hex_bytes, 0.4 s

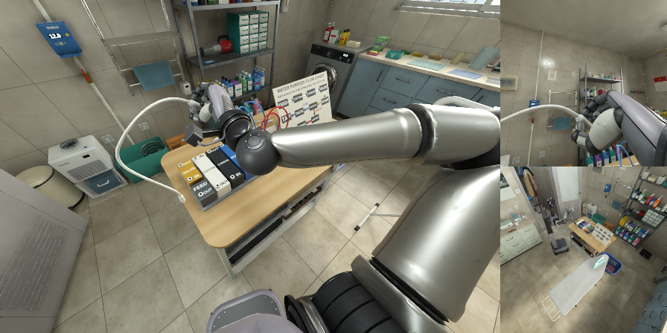R -125 174 336, -83 35 43, 16 -59 79, 2, tips 13 28 90, 15 48 92, 6 38 53, -8 36 47. Base. Head -18 48. Camera 1375, 0 74 67, 100 0 0

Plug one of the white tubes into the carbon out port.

8918BB7BC8D59BD746FFF800800800800800800800800800800800800800800800800800
